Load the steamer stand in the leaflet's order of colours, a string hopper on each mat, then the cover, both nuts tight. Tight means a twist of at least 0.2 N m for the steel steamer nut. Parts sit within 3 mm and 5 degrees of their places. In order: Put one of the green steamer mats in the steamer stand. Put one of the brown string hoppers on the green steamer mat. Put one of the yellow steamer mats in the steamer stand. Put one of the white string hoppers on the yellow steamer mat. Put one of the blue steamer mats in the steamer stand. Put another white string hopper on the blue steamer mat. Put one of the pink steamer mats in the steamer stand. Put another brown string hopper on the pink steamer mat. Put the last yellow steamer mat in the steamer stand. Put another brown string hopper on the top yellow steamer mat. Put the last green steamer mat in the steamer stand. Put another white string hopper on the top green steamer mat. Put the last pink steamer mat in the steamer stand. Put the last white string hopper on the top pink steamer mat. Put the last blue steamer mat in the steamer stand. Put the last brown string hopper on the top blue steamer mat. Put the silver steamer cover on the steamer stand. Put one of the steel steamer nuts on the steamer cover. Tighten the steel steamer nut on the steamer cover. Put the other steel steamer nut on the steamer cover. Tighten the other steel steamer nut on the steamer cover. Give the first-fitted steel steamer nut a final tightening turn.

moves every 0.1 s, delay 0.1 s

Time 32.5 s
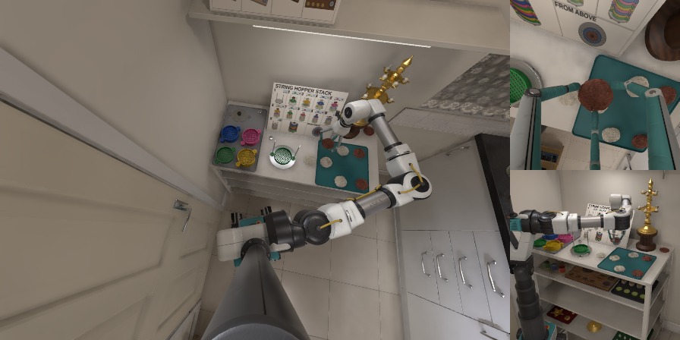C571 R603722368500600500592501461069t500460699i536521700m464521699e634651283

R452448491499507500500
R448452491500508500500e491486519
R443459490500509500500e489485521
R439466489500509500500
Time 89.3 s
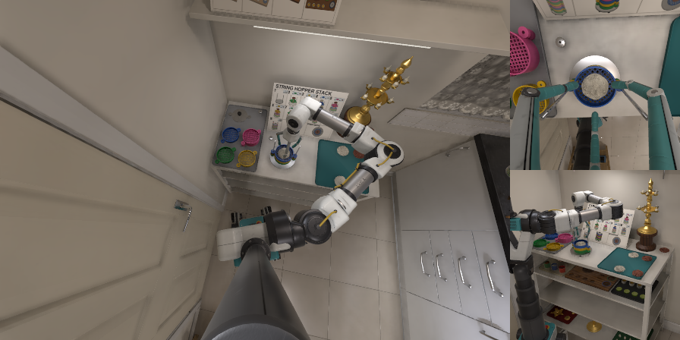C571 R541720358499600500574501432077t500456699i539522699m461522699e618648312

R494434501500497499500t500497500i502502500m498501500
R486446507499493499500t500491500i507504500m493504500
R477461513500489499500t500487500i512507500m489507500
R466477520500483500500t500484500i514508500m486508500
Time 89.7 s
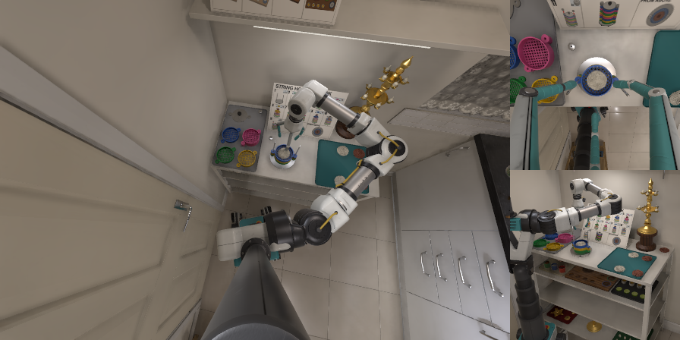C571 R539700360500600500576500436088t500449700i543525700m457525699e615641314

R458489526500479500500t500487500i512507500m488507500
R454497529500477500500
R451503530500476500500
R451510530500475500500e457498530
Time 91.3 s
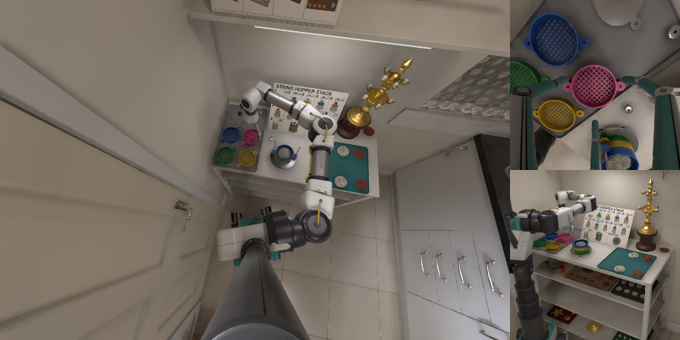C571 R492733391501600499599500516120t500434700i557533700m443533699e567653343

hold
hold
hold
hold
hold
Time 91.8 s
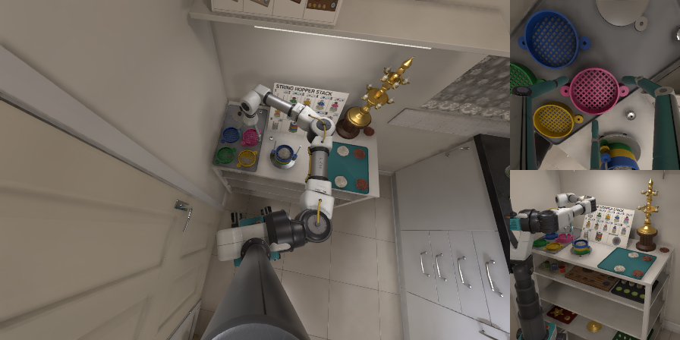C571 R491739392500600500598500517120t500434700i557533700m443533699e566656344

R499500498
R499502498
R499504498
R499505498
R499506498
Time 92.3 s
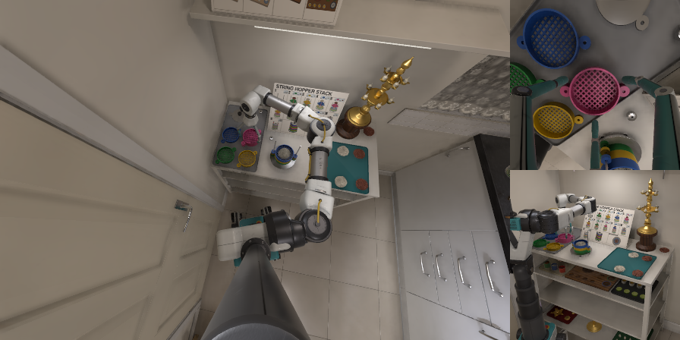C571 R491740391500600500598500517120t500434700i557533700m443533699e566656344

R499506498
R499506498
R499505499
R499505499
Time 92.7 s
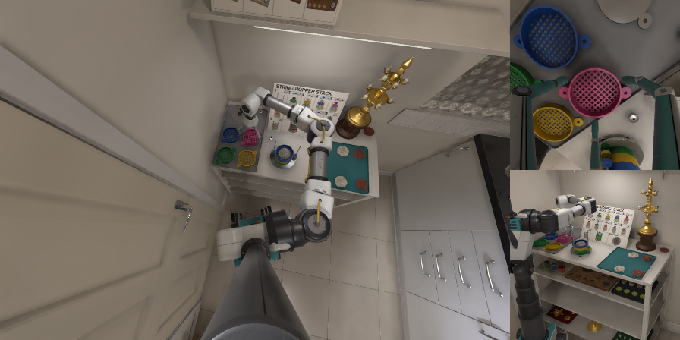C571 R491742391500600500598500517120t500434700i557533700m443533699e566658344

R500505499
hold
hold
hold
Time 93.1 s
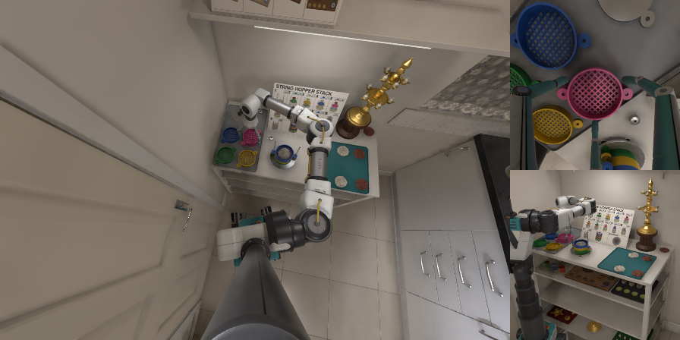C571 R491744391500600500598500517120t500434700i557533700m443533699e566659343

R499499499t500505500i495497500m505497500
Rt500511500i491495500m510494500
Rt500501500i498499500m502499500
Rt500507500i491495500m510494500
Rt500517499i478487499m522487499
Rt500528498i466480496m534480496
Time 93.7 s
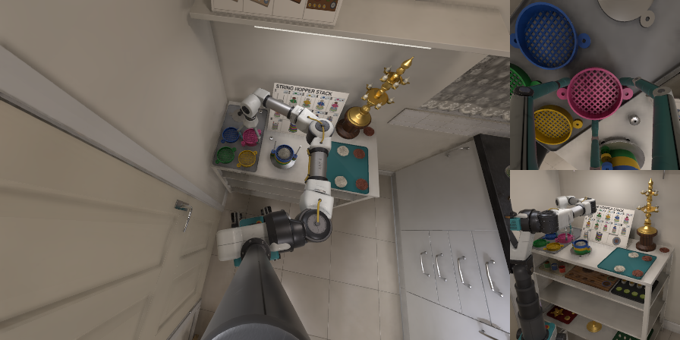C571 R491744391500600500598500517106t500441699i551530700m449530699e566659343

Rm534480496
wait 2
R499490498
R500480498
R502463497500501500500
R506449494500503500500
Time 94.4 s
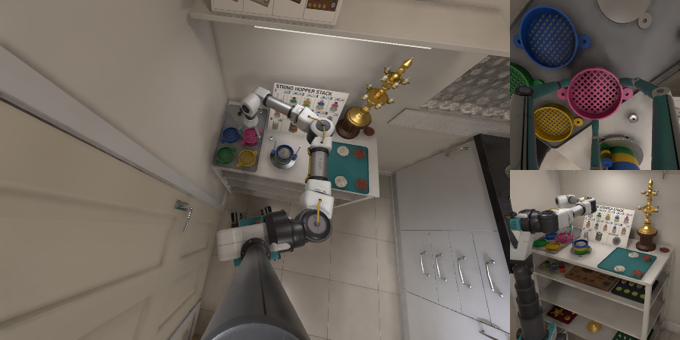C571 R491740391500600500599500517105t500441699i551529700m450530700e566658343

R512439490500507500500
R519435485500510500500
R525434481500513500500e529468490
R530435478500515499500e533468486
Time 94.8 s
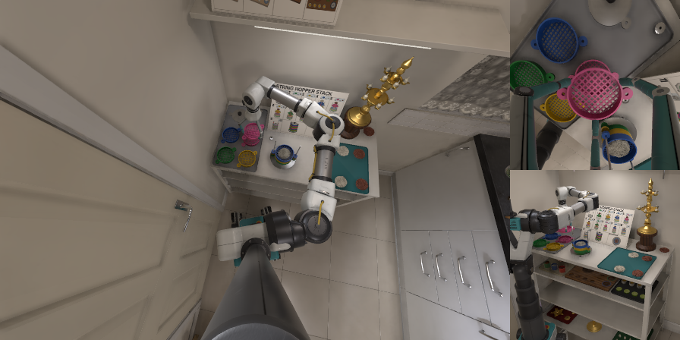C571 R496722388499600501600500510105t500441699i551529700m450530700e571649342

R536440475499519499500
R540447471499521499500
R544458469499523500500i467482495m533479495
R547468467499524500500
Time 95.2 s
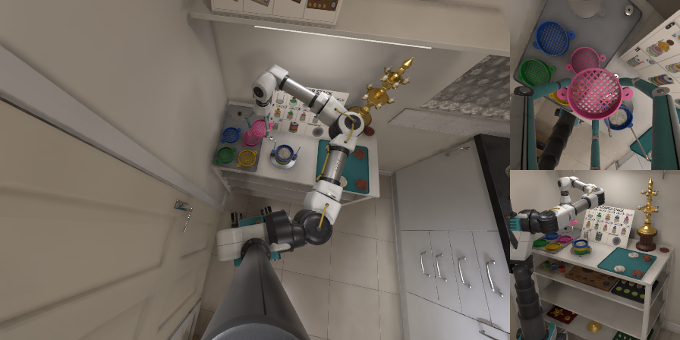C571 R507703380500600501599500489105t500441699i551529700m450530700e583639337

R548480466499525500500
R548488466499526499500
R548495466499526499500
R547497466499525499500
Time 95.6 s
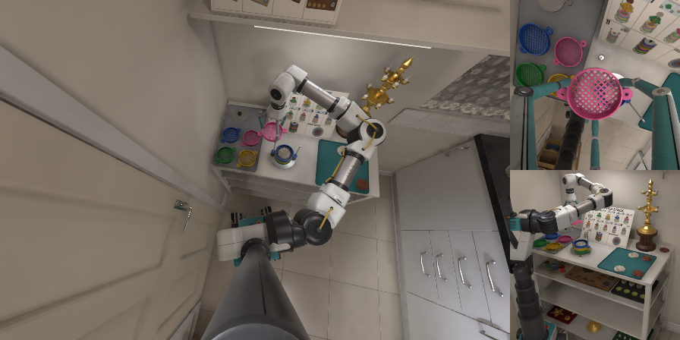C571 R521697371500600501594501465105t500441699i550530700m449530699e598637328

R545499467499524500500
R541501470499522500500
R531506477499517500500e529504471
R521510484500511499500e519505480
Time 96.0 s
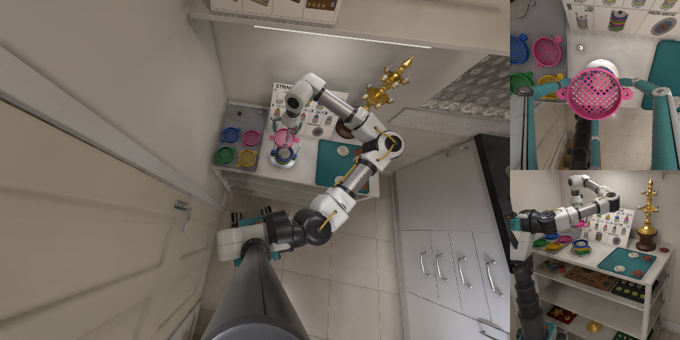C571 R537697360499600500579501438105t500441699i550530700m449530699e612639318

R510509491500506499500e513504487
hold
hold
hold
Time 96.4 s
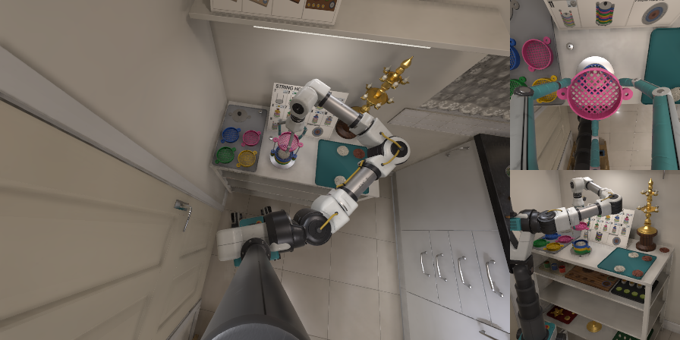C571 R541700358500600500574500433105t500441699i550530700m449530699e616640313

hold
R499500499
R499502498
R499504498500499500500
R499505498
R499505499
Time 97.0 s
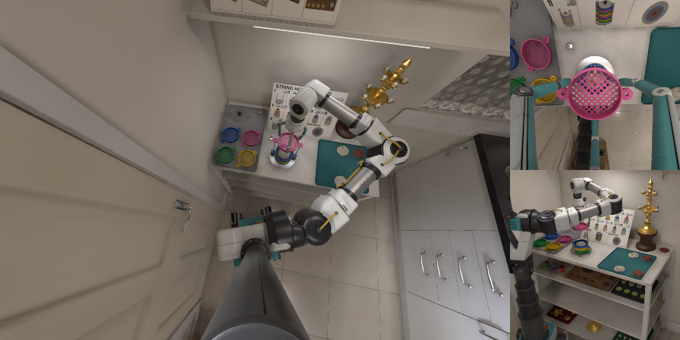C571 R541701358500600500574500433105t500441699i550530700m449530699e616641313

R499505499
R499505499
R499506499
hold
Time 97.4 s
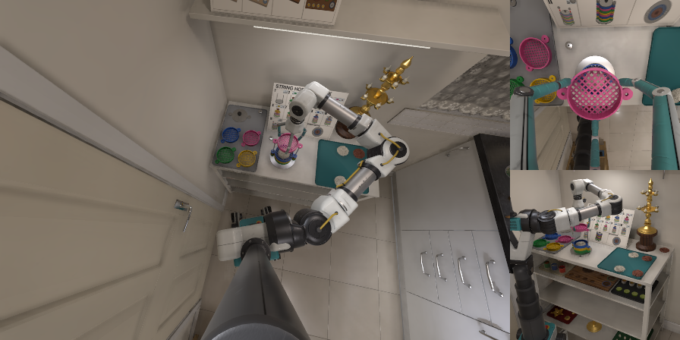C571 R541703358500600500574500433105t500441699i550530700m449530699e617642313

R499502499i468481496
hold
hold
R499499498
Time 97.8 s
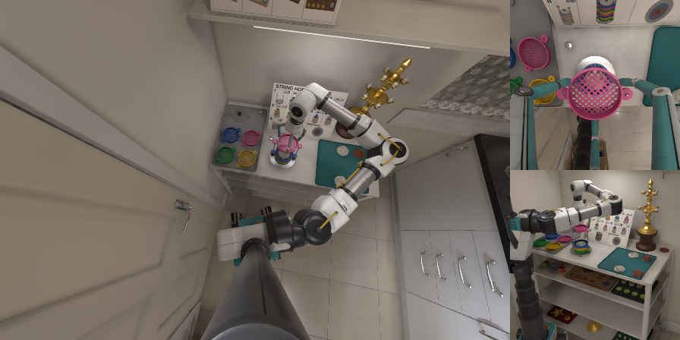C571 R541704358500600500574500433105t500441699i550530700m449530699e617642313

hold
R499500498
R499507499
R499516499
R499529499
R499539499
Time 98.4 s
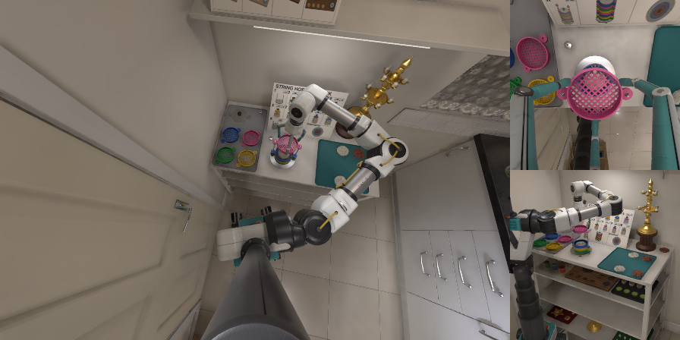C571 R541706358500600500574500433105t500441699i550530700m449530699e617643313

R499545498
R499546498
R499541498
R500534499e502509498
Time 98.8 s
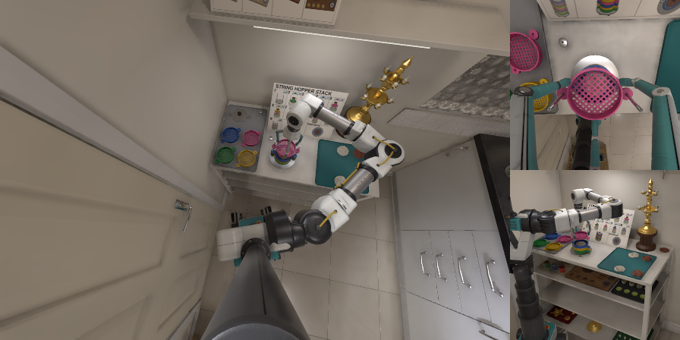C571 R541718358500600500574500433105t500441699i550530700m449530699e617648313

R500524499
R499516499
R499508499
R499504498t500519499i476485498m525485498
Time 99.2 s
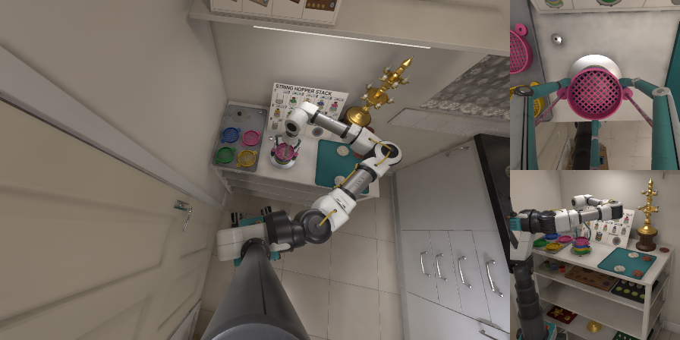C571 R541730358500600500574500433105t500441699i550530700m449530699e617650313

Rt500507500i492495500m509495500
Rt500499500i501500500m499500500
R499500499t500499500i501501500m499501500
Rt500499500i501501500m499501500
Rt500498500i501501500m498501500
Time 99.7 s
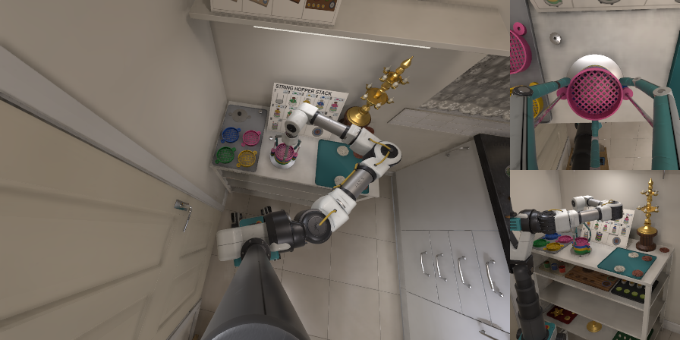C571 R541731358500600500574500433109t500439699i552531699m447531699e617651313

Rt500495500i504502500m496502500
Rt500496500
Rt500498500m498500500
hold
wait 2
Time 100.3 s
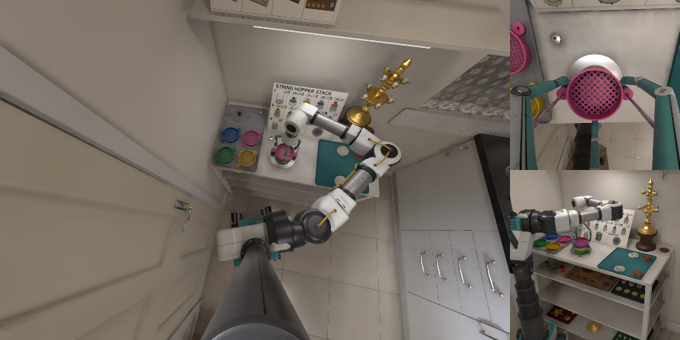C571 R541731358500600500574500433118t500435699i556533700m443532699e617651313

R499491499
R499482499
R499470499
R499461499
R499450499
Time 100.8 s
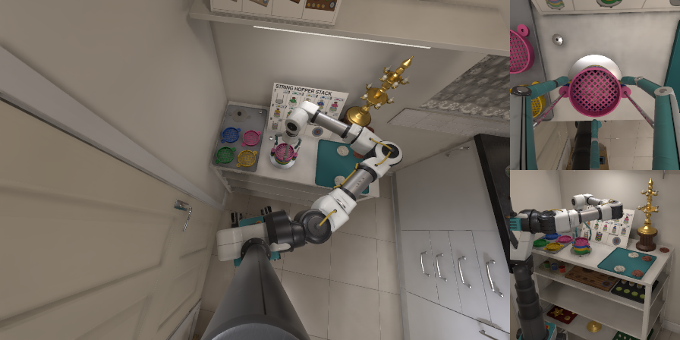C571 R541728358500600500574500433118t500435699i556533700m443532699e617649312

R500442499
R502439498
R506444498t500504500i498498500m503499500e502483495
R516460499500498500500t500509500i493496500m508496500e508488488
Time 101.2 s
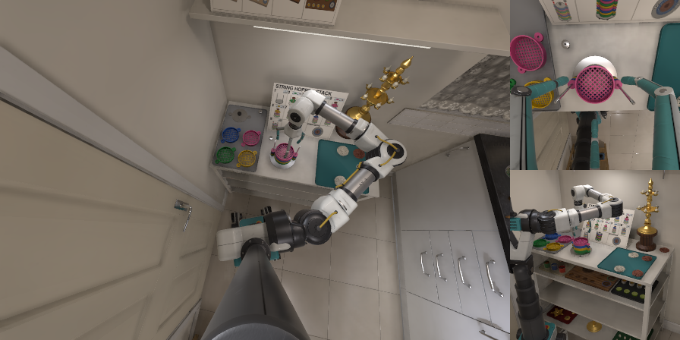C571 R541713358500600500574500433118t500435699i556533700m443532699e617645312

R528478501500497499500t500513500i490494500m511494500
R543498502500496499500t500513500i490494500m511494500
R554512503499495500500t500502500i498499500m502499500
R562520503499494500500t500508499i490494499m510494499
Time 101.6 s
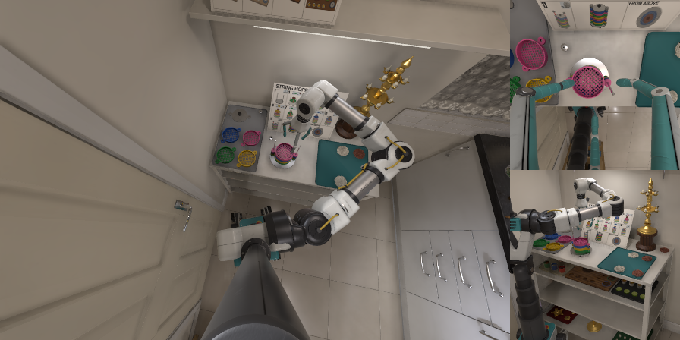C571 R550701358500600500576500435092t500449699i546527699m454526699e621642307

R564524503500494500500t500503500i498499500m502499500
R565525503501494499500t500501500i499499500m501499500
R565525503501494499500t500499501i500500501m499501501
R565525503500494499500
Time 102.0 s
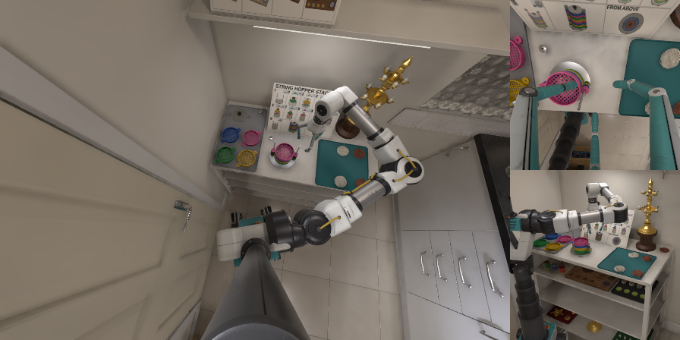C571 R570708360500600500580500440083t500453699i542524699m459524699e629647295

R565525503500494499500
R565525503500494499500
R565525503501494500500
R565524503501494500500
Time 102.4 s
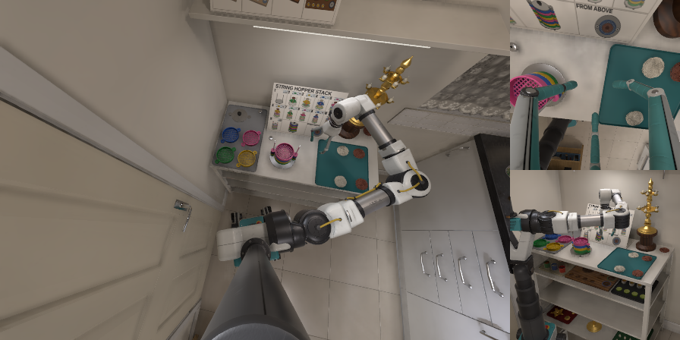C571 R591717362500600500584500446082t500453700i541523700m459524700e634650284

R565525503501494499500
R565524503500494499500
R566524503500494499500
R566523503500494499500
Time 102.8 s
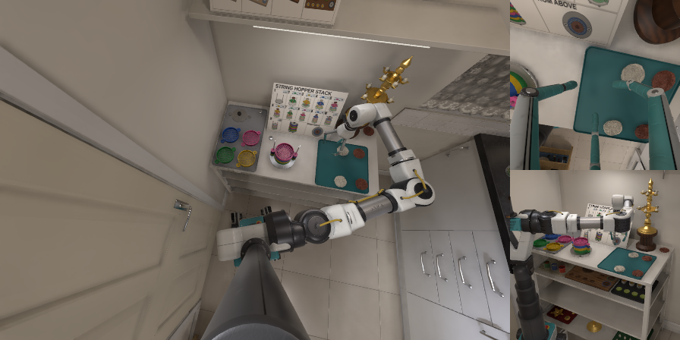C571 R612725363500600500588500452082t500453700i541523700m459524700e636652277

R566522502501495499500
R567520501501496499500
R568517499501497499500
R568514498
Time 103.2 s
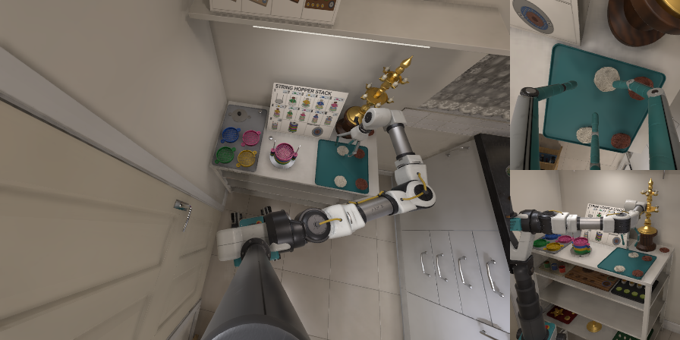C571 R634733365500600500590500457082t500453700i541523700m459524700e636653275

R566513497
R558515496
R547519496
R530521497
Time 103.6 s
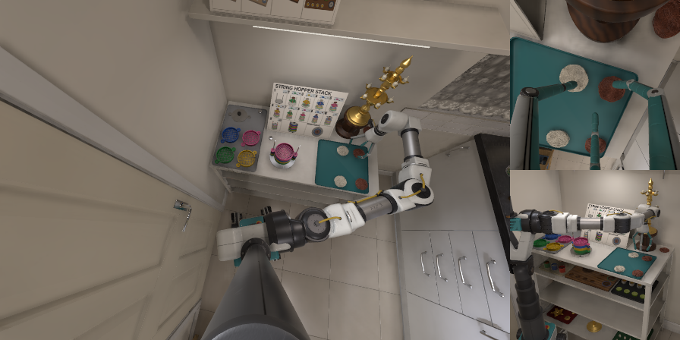C571 R655738365500600500591500459082t500453700i541523700m459524700e636654277

R517521498
R507514498
hold
hold
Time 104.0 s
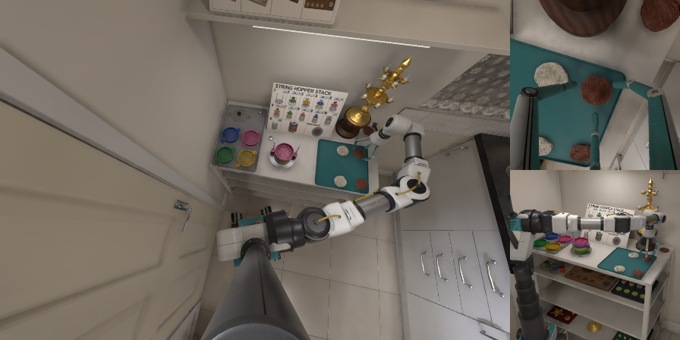C571 R664745364500600500591500459082t500453700i541523700m459524700e635655280

hold
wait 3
R498498499
R497498499
hold
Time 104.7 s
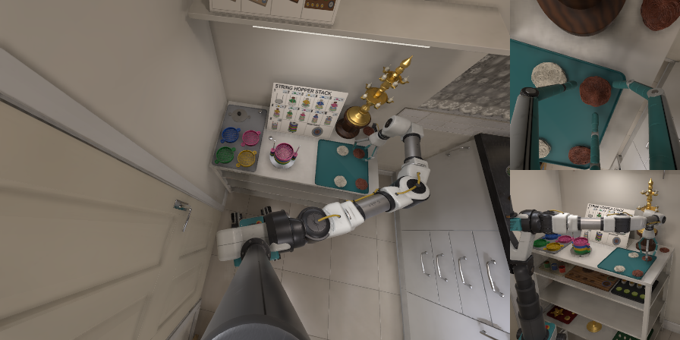C571 R664746364501600500591499459082t500453700i541523700m459524700e635655280

hold
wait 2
R499499499
R500501499
R501503499
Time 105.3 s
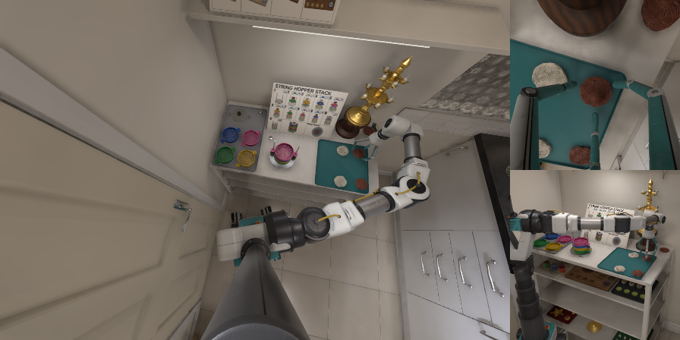C571 R663746364501600500591500459082t500453700i541523700m459524700e635655280

R501505499
R500505498
R499505498
R499505498
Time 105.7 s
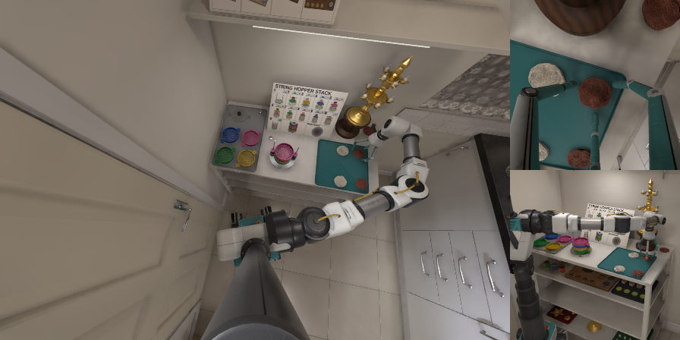C571 R664748364500600500591500459082t500453700i541523700m459524700e635656280

R499505499
R499504499
hold
hold
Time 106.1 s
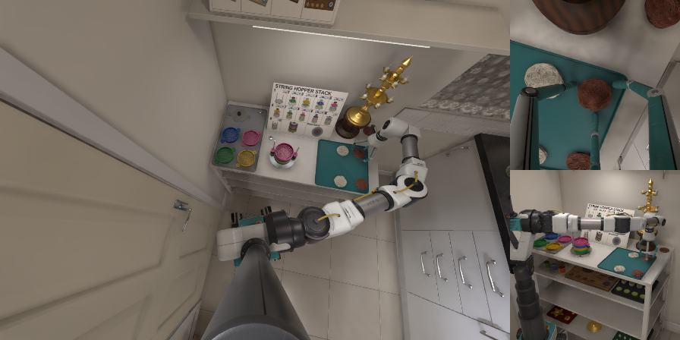C571 R664750364501600500591499459082t500453700i541523700m459524700e634656281

hold
Rt500505500i496498500m504497500
hold
Rt500505500i495497500m504497500
Rt500504500i496498500m505497500
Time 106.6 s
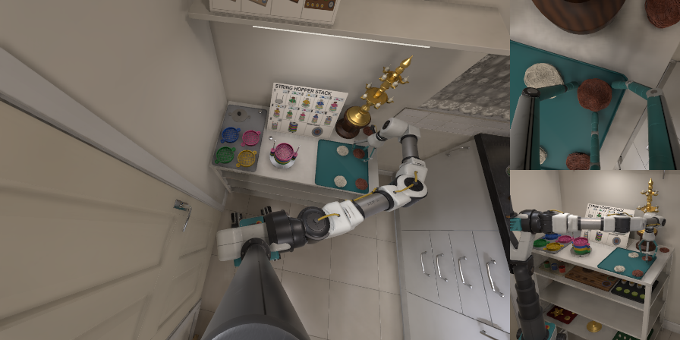C571 R664750364501600500591499459075t500457700i538522700m462522700e634656281

Rt500505499i494497499m506497499
Rt500507499i490494498m510494498
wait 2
R498490498
R497482498m509496499
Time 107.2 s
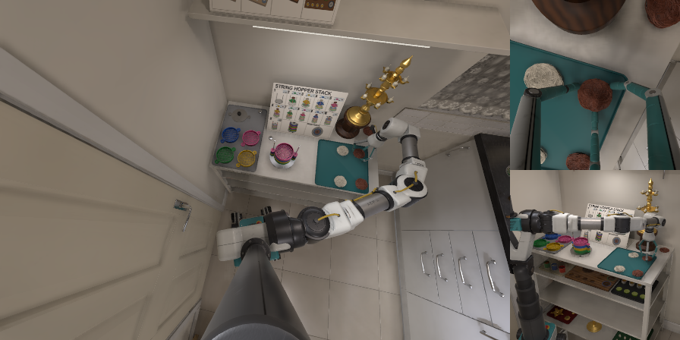C571 R664750364501600500591499459069t500460699i536520700m464520699e634656281

R490472499
R479468499
R461468500
R447470499500501500500
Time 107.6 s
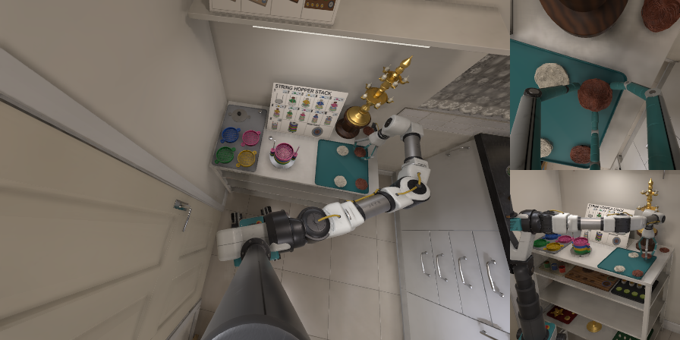C571 R662744364501600500591500459069t500460699i536520700m464521699e635655279

R438471498500502500500
R435469497500503501500
R434467496499504501500
R435465495499505501500
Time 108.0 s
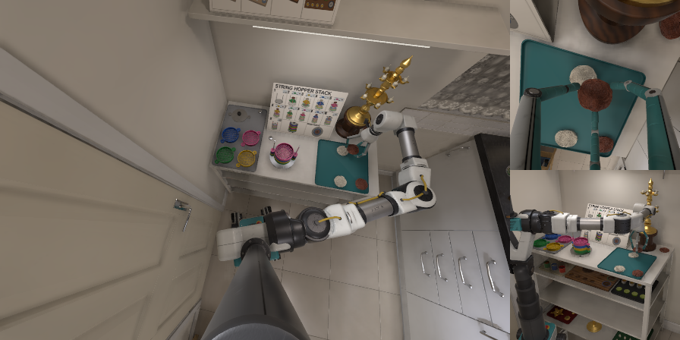C571 R644735364501600501590500457069t500460699i536520700m464521699e636653274

R435465495499506501500
R435464495500506500500
R435464495500506500500
R435464495500505500500i491496499m508495499
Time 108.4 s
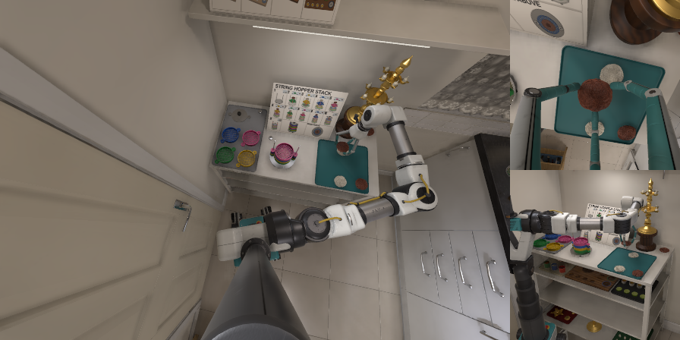C571 R623724363500600500587500452069t500460699i536520700m464521699e636652274

R436464494499505501500
R436464494499505501500
R436464494499506501500
R435464495500506500500
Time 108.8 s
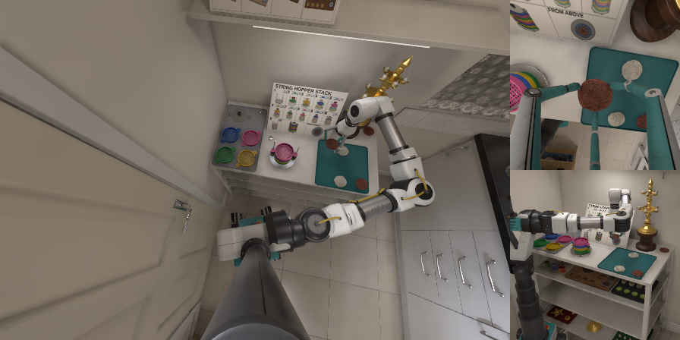C571 R603713362501600500584500446069t500460699i535521700m464520700e635651280

R434467494500506500500
R433469495500505500500
R432474494499505501500
R430479494499505501500
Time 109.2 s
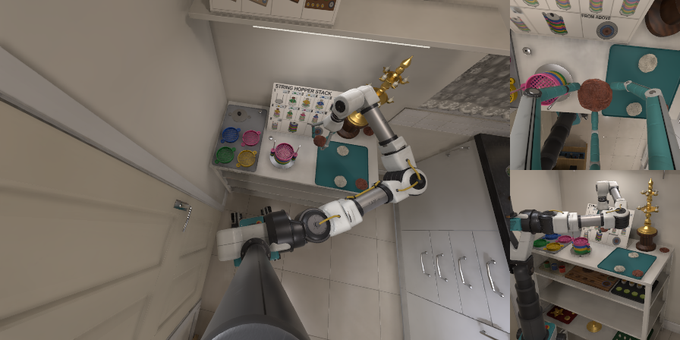C571 R582702360501600501581500441069t500460699i535521700m464520700e631651290

R429486495500506500500
R428493495500505500500
R431499495500505500500
R436505495500504501500e476485532
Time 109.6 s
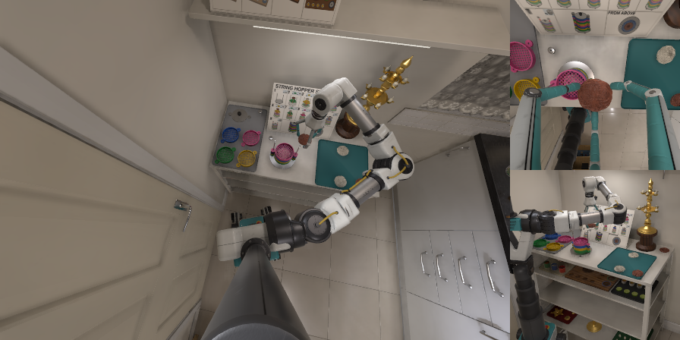C571 R559697359501600500577500436069t500460699i535521700m464520700e623650304

R452510496500504501500e483485521
R469512497
R484511497
R493506498
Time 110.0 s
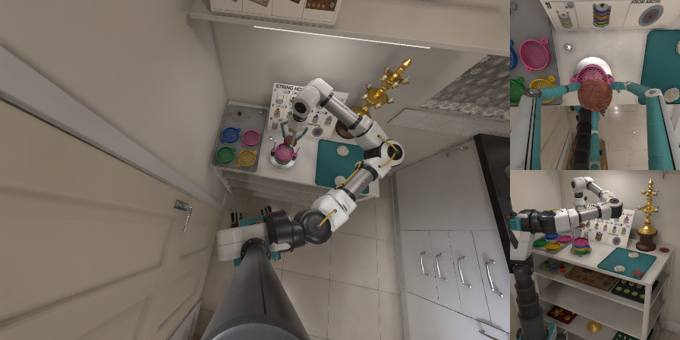C571 R543700358501600500574499433069t500460699i535521700m464520700e617646314

hold
hold
hold
hold
hold
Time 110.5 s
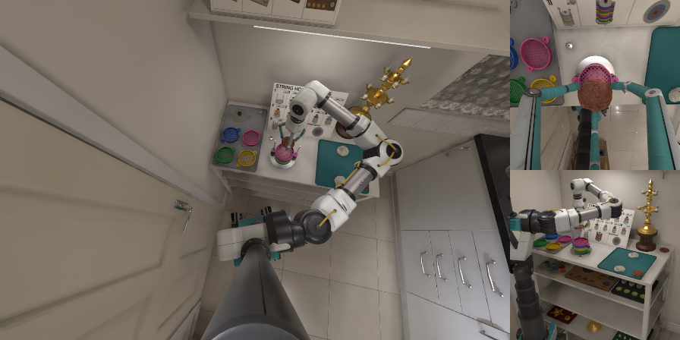C571 R541701358500600500574500433069t500460699i535521700m464520700e616647314

hold
hold
R500499499i492494498m509496498
hold
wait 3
